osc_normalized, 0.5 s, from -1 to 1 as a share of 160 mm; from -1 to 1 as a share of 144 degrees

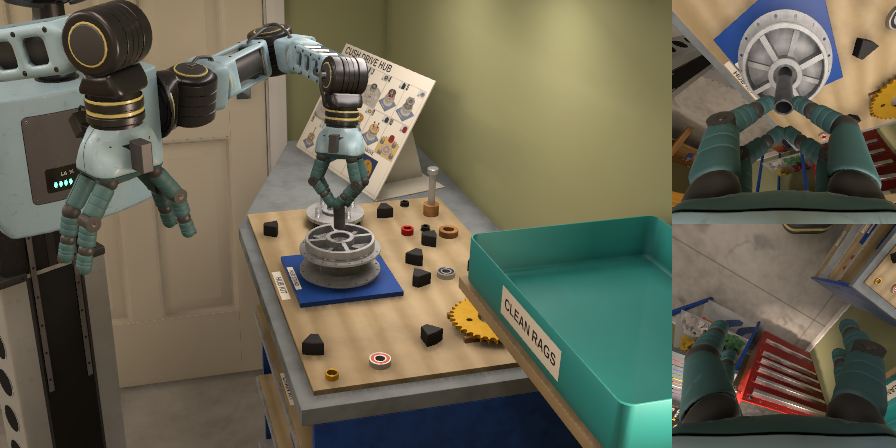R 560 -191 372, 0 0 -100, 0 100 0, 112, tips 19 -66 131, 19 66 131, -19 66 131, -19 -66 131. L 307 374 175, 10 -18 -98, 87 49 0, 14, tips 19 15 130, 19 -16 131, -19 -5 127, -19 6 127. Base. Camera 1347 -639 785, -65 64 -41, 70 72 0

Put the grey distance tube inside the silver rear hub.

[0.000, 0.000, 0.000, 0.000, 0.000, 0.000, -1.00, 0.000, 0.000, 0.000, 0.000, 0.000, 0.000, 0.000, 0.000, 0.000, 0.000, 0.000, 0.000, 0.000, 0.003, -0.015, 0.000, 0.000, 0.000, 1.00, 0.000, 0.000, 0.000, 0.000, 0.000, 0.000, 0.000, 0.000, 0.000, 0.000, 0.000, 0.000, 0.000, 0.000, 0.000]
